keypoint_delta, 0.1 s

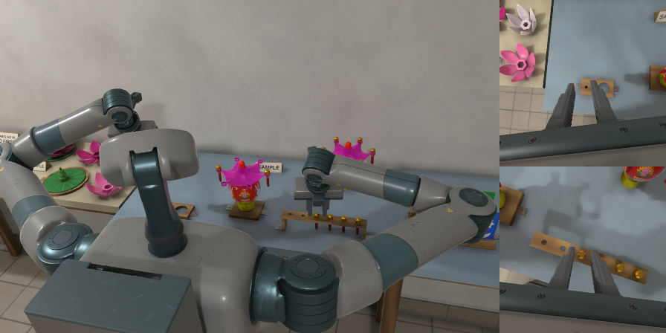R 130 841 995, 4 91 42, 100 0 -9, 30. L -372 708 1137, 4 91 42, 100 0 -8, 30. Base. Camera 928, -5 56 83, 100 8 0

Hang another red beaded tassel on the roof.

R500510504500500501500500500 L500500500 B500500500
